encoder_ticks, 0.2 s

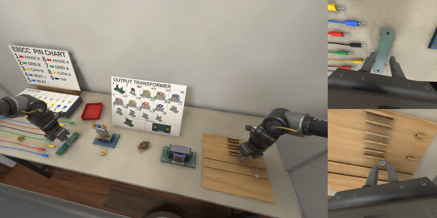R joints 80 37 -118 89 -56 -7 -62, 504 -315 44, 0 0 -100, 41 -91 0, 24. L joints 77 68 -122 75 -47 5 91, 405 622 37, 0 0 -100, -17 -99 0, 43. Torso joints 845. Base. Camera 127 16 739, 65 13 -74, 20 -98 0
2962,2464,701,3063,1413,1964,1343,24,2928,2823,665,2906,1518,2108,3087,43,845,0,0,2048

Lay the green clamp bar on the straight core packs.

2963,2464,701,3062,1413,1964,1343,24,2916,2815,665,2893,1528,2112,3087,43,845,0,0,2048
